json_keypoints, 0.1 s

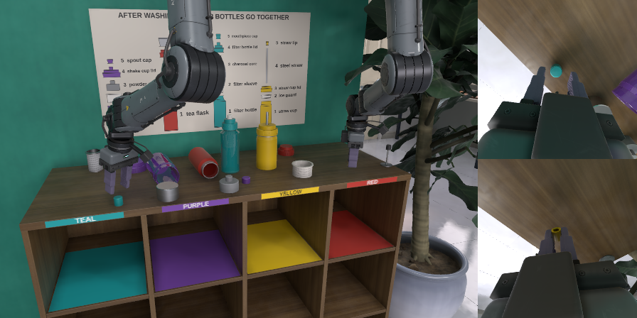R 281 -361 941, 7 -3 -100, 86 -50 7, 15. L 258 427 961, 20 17 -97, 64 -77 0, 42. Base. Camera -744 362 1354, 91 -27 -32, -29 -96 0
{"right": {"points": [272.8, -357.6, 1061.1, 265.9, -352.6, 940.2, 295.8, -370.1, 942.7]}, "left": {"points": [234.4, 407.4, 1076.4, 278.4, 403.3, 960.5, 238.5, 451.3, 960.5]}, "base": [0.0, 0.0, 0.000]}

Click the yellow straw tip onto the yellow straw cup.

{"right": {"points": [267.6, -320.1, 1086.2, 290.5, -326.6, 968.1, 309.5, -331.7, 973.9]}, "left": {"points": [234.1, 407.2, 1076.3, 278.0, 403.1, 960.4, 238.1, 451.1, 960.4]}, "base": [-0.1, 0.1, 0.000]}
